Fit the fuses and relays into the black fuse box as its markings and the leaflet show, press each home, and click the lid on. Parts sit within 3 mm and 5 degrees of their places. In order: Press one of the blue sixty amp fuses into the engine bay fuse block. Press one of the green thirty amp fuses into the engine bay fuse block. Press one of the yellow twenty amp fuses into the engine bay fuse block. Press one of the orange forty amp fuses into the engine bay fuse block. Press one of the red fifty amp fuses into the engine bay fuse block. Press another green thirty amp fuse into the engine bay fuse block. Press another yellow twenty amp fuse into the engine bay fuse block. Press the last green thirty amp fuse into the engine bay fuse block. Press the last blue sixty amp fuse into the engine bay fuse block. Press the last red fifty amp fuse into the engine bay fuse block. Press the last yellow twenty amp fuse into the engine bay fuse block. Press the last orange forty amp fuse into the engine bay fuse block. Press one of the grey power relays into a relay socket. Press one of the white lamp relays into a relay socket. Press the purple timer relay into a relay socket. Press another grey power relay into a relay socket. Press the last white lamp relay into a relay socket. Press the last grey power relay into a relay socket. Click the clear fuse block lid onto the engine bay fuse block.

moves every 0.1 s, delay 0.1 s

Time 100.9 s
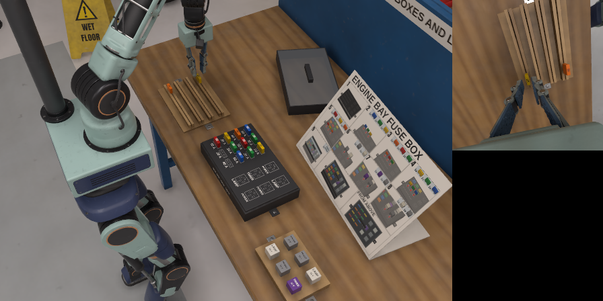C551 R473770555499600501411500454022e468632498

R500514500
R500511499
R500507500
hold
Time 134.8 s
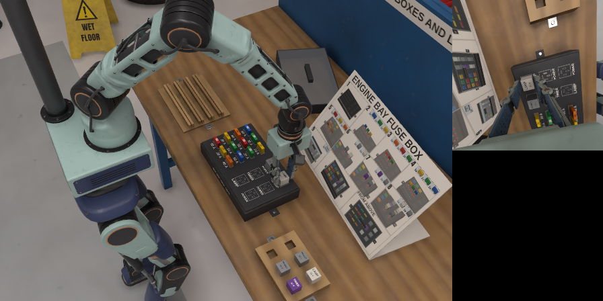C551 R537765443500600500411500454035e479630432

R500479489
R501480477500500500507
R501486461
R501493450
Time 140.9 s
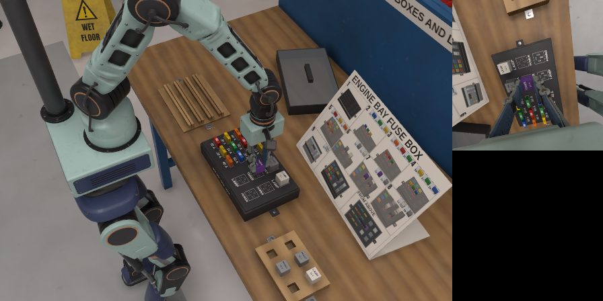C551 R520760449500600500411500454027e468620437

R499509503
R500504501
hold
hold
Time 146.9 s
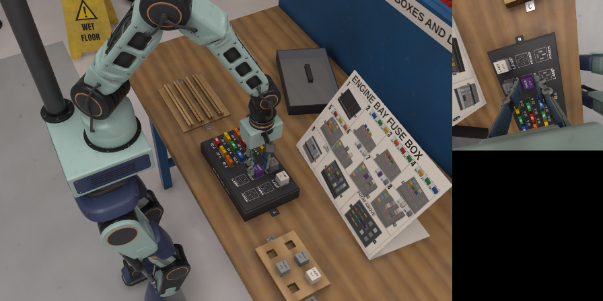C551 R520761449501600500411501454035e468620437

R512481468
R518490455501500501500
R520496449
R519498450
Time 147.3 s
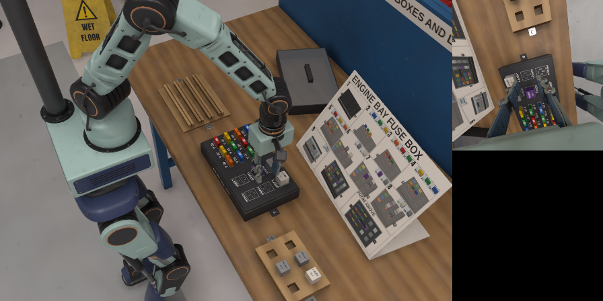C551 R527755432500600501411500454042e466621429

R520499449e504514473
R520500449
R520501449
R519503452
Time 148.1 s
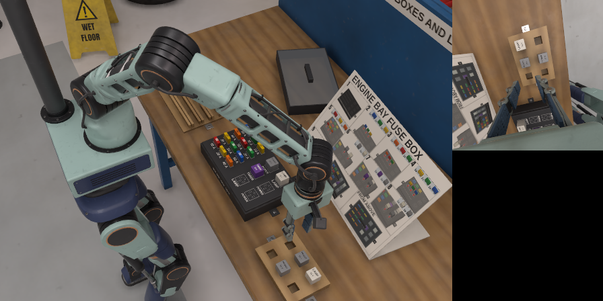C551 R544759389499600502411500454042e474638408

R508517481
R504516490
R502512496
R501507499
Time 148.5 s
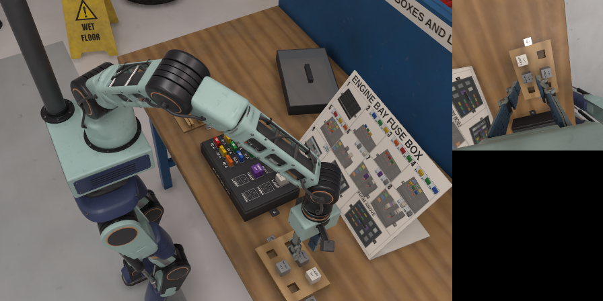C551 R545765385499600501411500454042e477645404

hold
hold
hold
hold
hold
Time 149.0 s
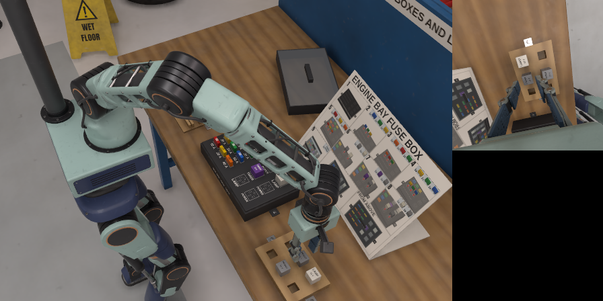C551 R545766385500600501411500454042e477645405

R500507501
R500514501
R500518500
R500516500
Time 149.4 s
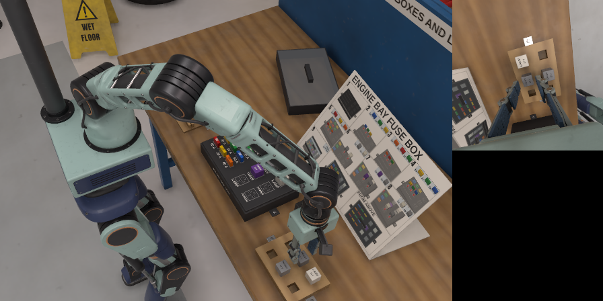C551 R546772385500600501411500454042e479647404

R500511500
R500506500
hold
R499501500
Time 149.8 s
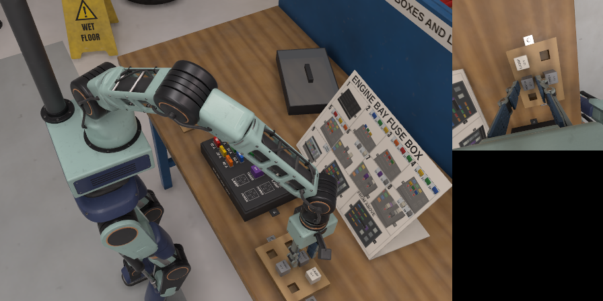C551 R546774385500600501411500454042e480649403

R500501500500501500460
R500500500500501500460
R500500500500500500460
hold
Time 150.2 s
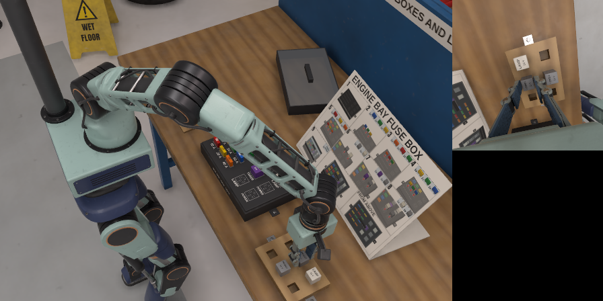C551 R545774385500600501411500454027e480649403

hold
hold
R500499500
R500494500
R500486501
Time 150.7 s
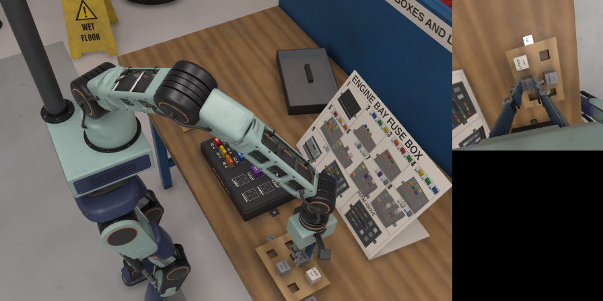C551 R545774385500600501411500454027e479648403

R499477503
R497469508
R492467520
R488470533
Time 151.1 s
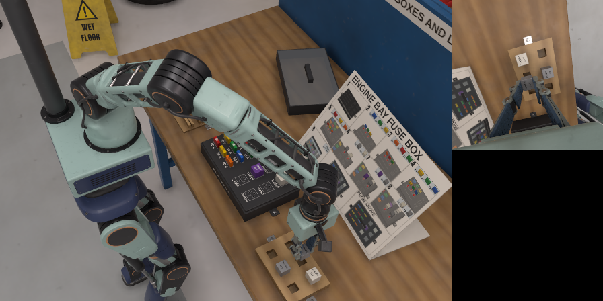C551 R544763388500600501411500454027e475640407

R484478543
R482486548
R482493550
R482498551
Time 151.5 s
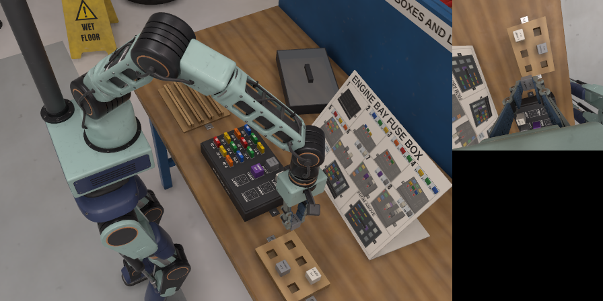C551 R537754407500600500411501454027e469628418

R482502549500500500500
R482504546
R485507540
R487510534
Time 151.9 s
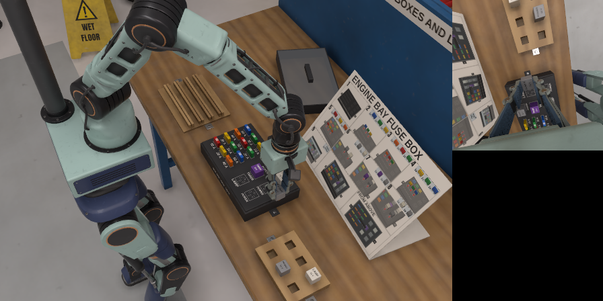C551 R529756430501600500411501454027e467623428

R491513526
R494514517
R497513509
R499509503
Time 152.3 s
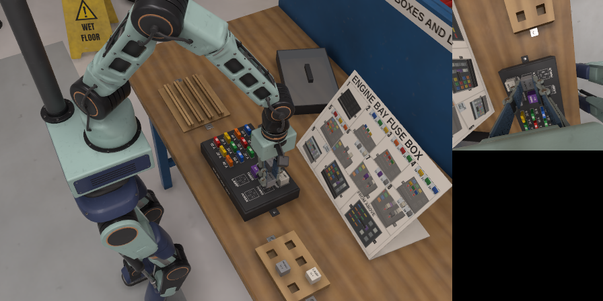C551 R526761438500600500411500454027e470624431

hold
hold
R500500499
hold
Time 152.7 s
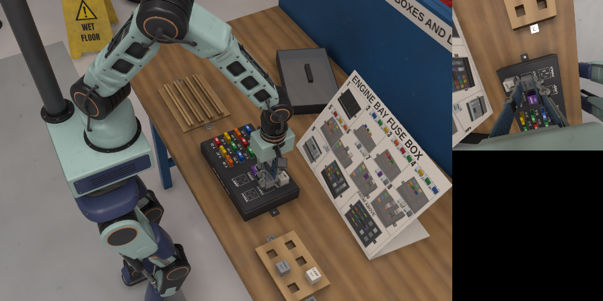C551 R526763438500600501411501454027e471624431

hold
hold
R499502500
R500504500500499500500
R500506500
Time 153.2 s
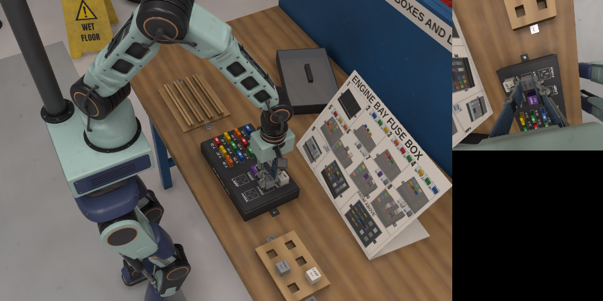C551 R526763438500600501411501454027e472625430

R500506500
R500506500
R500507500
R500509500
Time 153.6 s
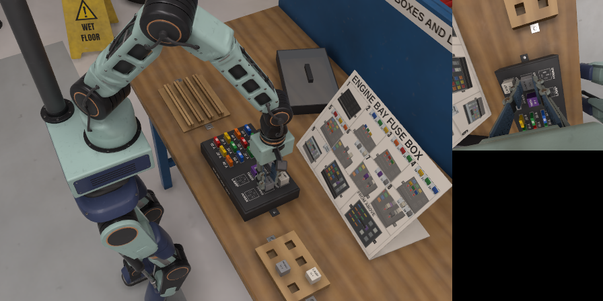C551 R526766438500600501411501454027e473626430

R500511500
R500512500
R500510500
R500507500
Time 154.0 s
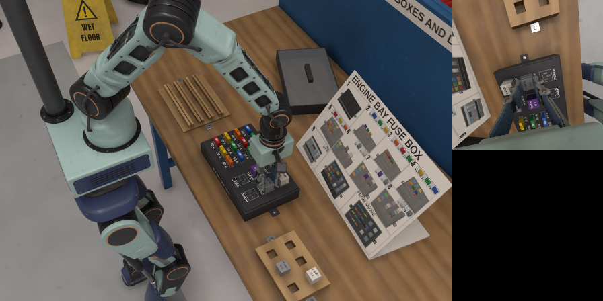C551 R526767438500600501411501454027e474627430

R500504500
R500502500
R500500500
hold
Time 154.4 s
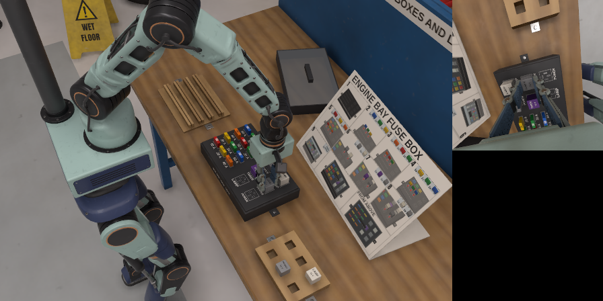C551 R526767438500600501411501454027e474626430

hold
R500499500499500500510
R500499500499500500508
hold
hold
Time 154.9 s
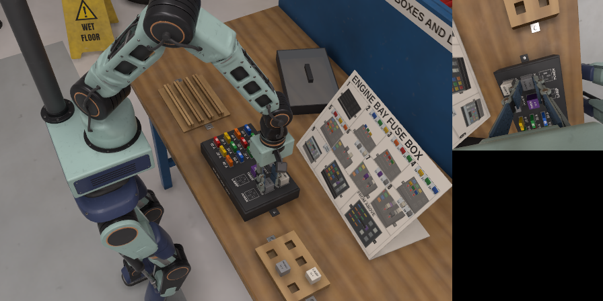C551 R526767438500600500411500454035e474626430

R500497500
R500491500
R501484498
R502477495
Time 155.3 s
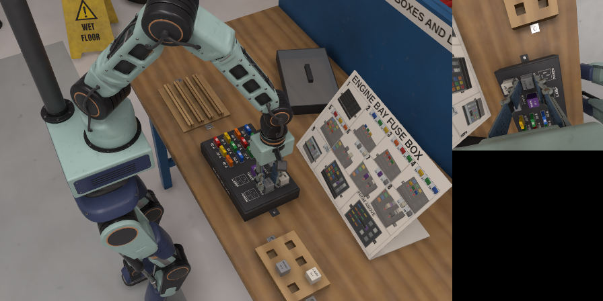C551 R526764438500600500411500454035e471624431

R507478483501500500507
R513486467
R518493455
R520497451
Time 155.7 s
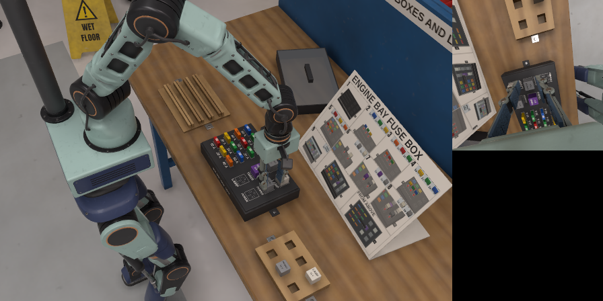C551 R531756425500600501411501454042e468624425

R520499451
R520500450
R520500450
R519501451
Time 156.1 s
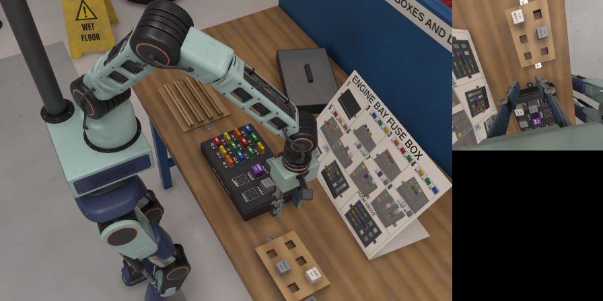C551 R539756406500600501411500454042e471632415

R519503451500501500500
R519505453
R518508456
R515511464
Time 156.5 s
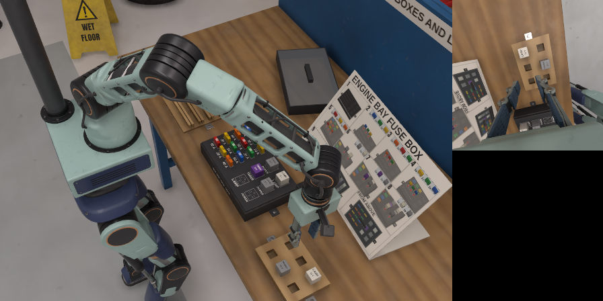C551 R547757385499600502411500454042e476643405

R511514472
R508516481
R504515490
R502512496
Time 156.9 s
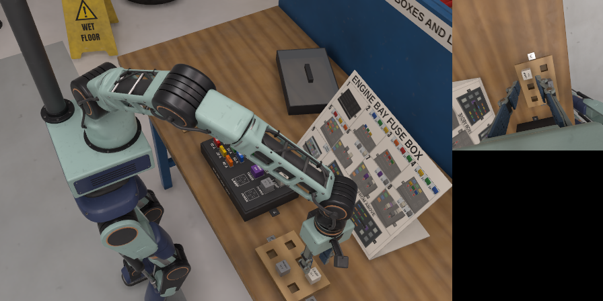C551 R551763374499600502411500454042e480652401

R501507499
hold
hold
R500500500
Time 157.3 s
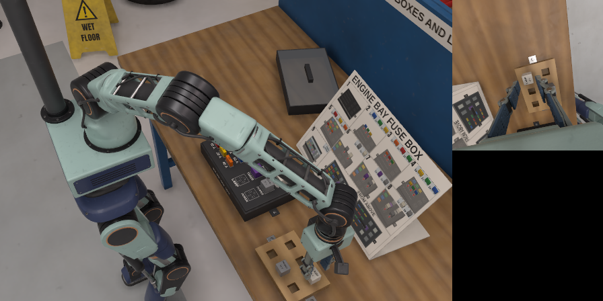C551 R551766374500600501411500454042e480653401

hold
hold
R500507500
R500514500
R500517500
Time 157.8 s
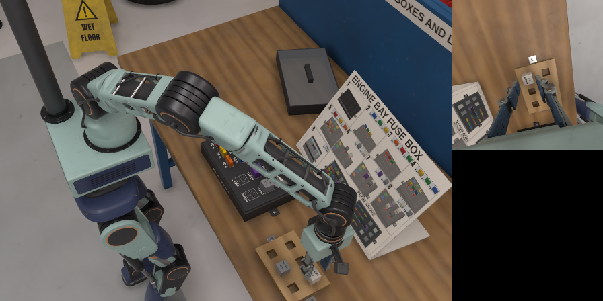C551 R551768373500600501411500454042e481654400

R500515500
R500511500
R500507501
R500503501
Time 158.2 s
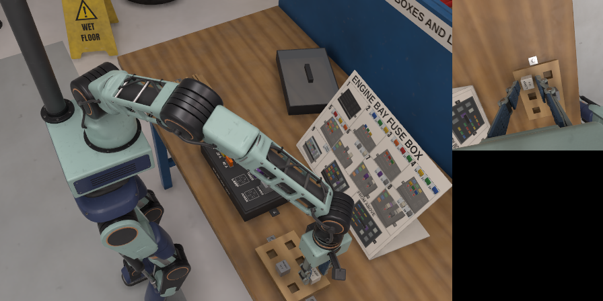C551 R551774373500600501411500454042e482657400

hold
R500500500500499500460
R500500500500499500460
R500500500500500500460
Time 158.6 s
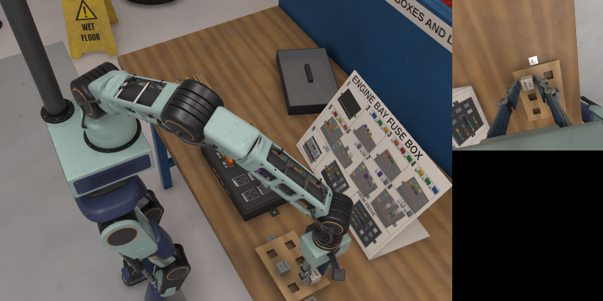C551 R551774374500600501411500454040e482657400

R500500500500500500465
hold
hold
R500499500
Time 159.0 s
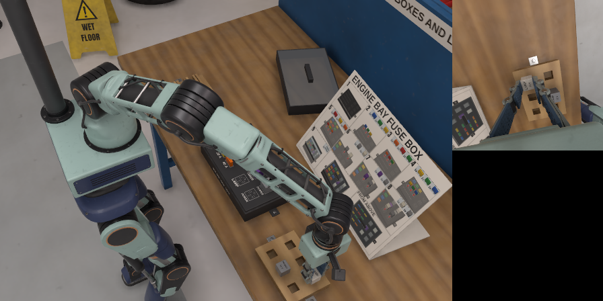C551 R551774374500600501411500454027e482657400

R500493500
R500486500
R498476504
R494469509
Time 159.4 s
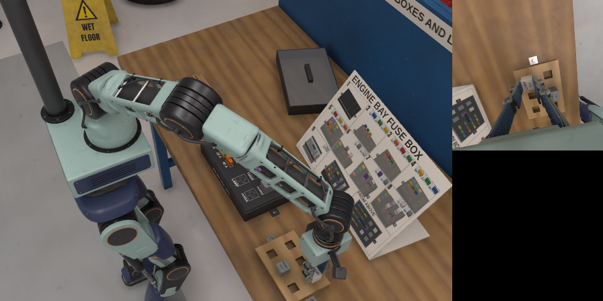C551 R551769374500600501411500454027e481653401

R487467521e483469509
R480471532
R475478540
R473486545
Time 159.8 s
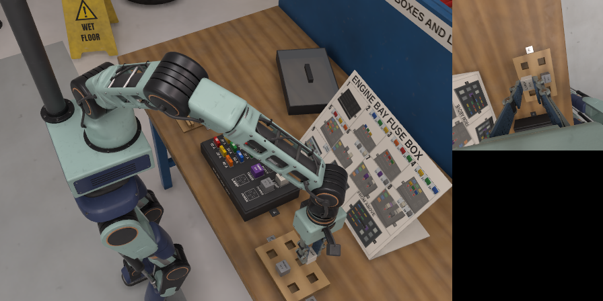C551 R545757384501600500411501454027e472638407

R472493547
R472497546
R472499547
R472500546
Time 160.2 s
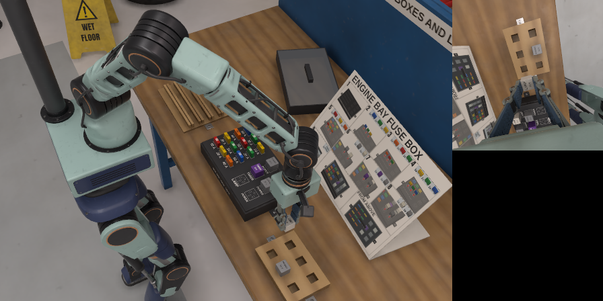C551 R531754407501600500411501454027e465626417

R472501546500500500500
R472501547
R473502546
R474504543
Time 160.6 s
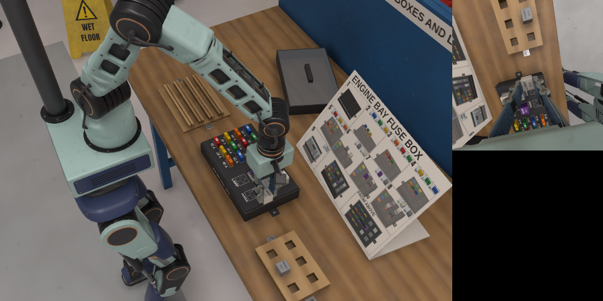C551 R520754425501600500411501454027e460618428

R477507538
R481509533
R485512525
R489514517
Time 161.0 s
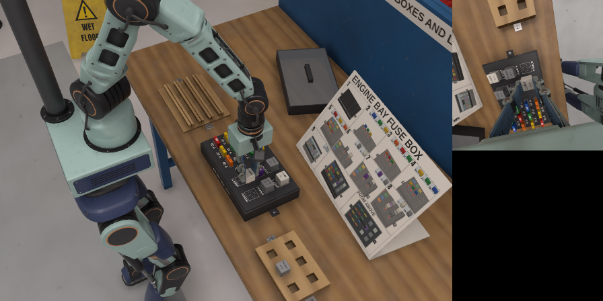C551 R510759442501600500411501453027e460616435

R495513508
R499510503
hold
hold
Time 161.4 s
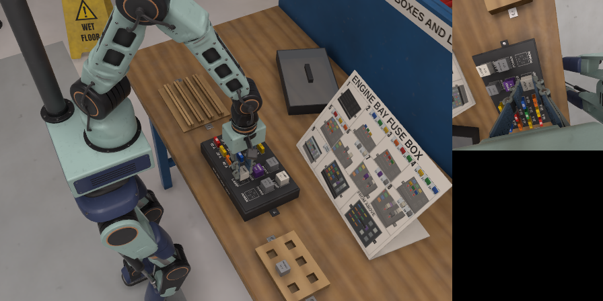C551 R509763445500600501411501454027e463618435

R500500500
hold
hold
hold
R500502499
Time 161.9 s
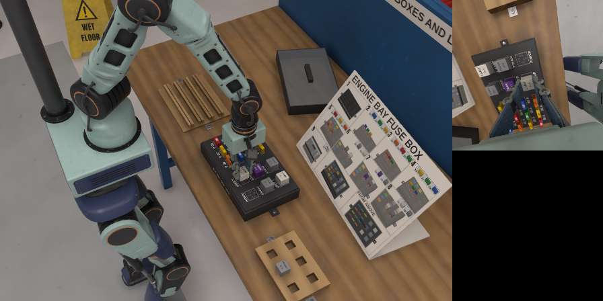C551 R509763445500600501411501454027e463618435

R500504499
R500506500
R500506500
R500506500
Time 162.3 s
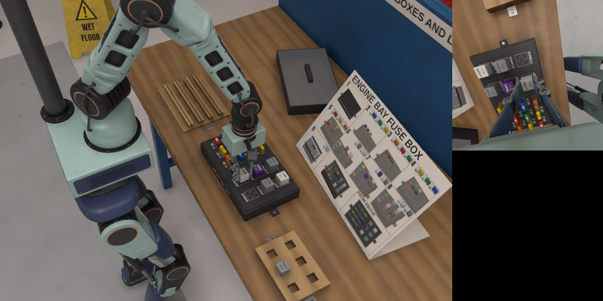C551 R508765445500600501412501453027e465619435

R500507499
R500509500499501500500
R500511500
R500511499
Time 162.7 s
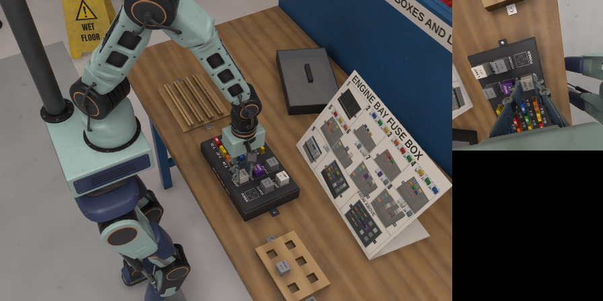C551 R508767445501600500411501454027e467620436

R500509499
R500507499
R500504500
R500502500500500500500
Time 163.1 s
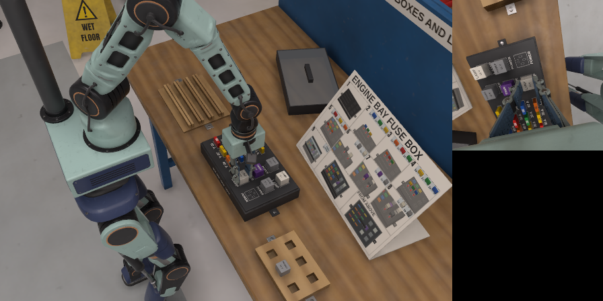C551 R508767445501600500411501454027e467620435

R500500500
R500499500
hold
hold
R500499500500500500510
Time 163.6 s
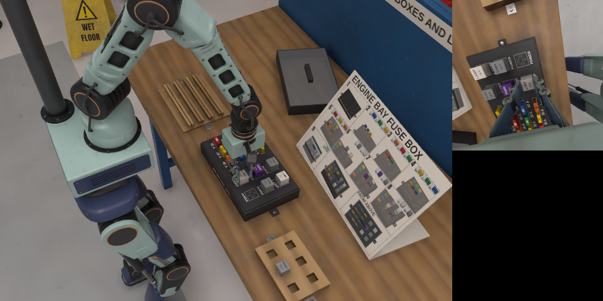C551 R508767445501600500411501454027e467620435

R500499500500500500508
hold
hold
R500497500
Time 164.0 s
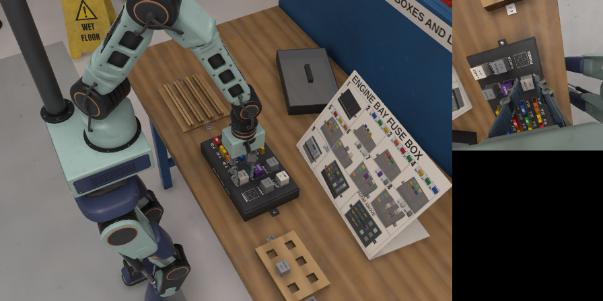C551 R508767445500600500411501454035e467620435

R500491500
R501483497
R502477494
R506478483500500500507
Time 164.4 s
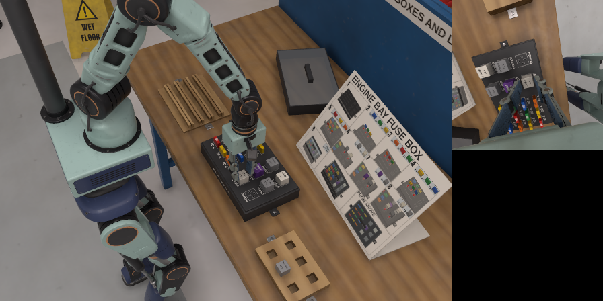C551 R509760443501600500411501454035e461617435

R513485466
R517493454501500501500
R519498450
R518499450
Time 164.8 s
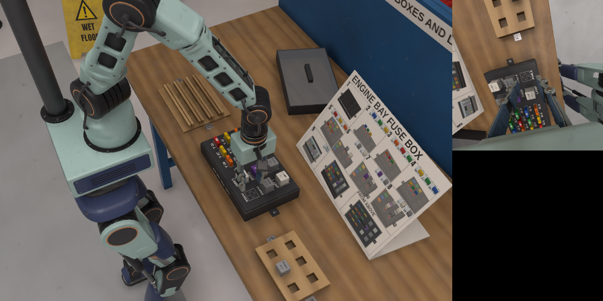C551 R516756426500600501411501454042e459618427

R518499450
R518500450
R519501450
R519503451
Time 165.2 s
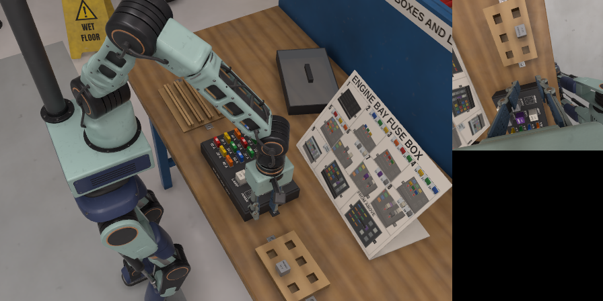C551 R524756404500600501411500454042e462625416

R518505451
R516508456
R514511462
R511514472500500500500
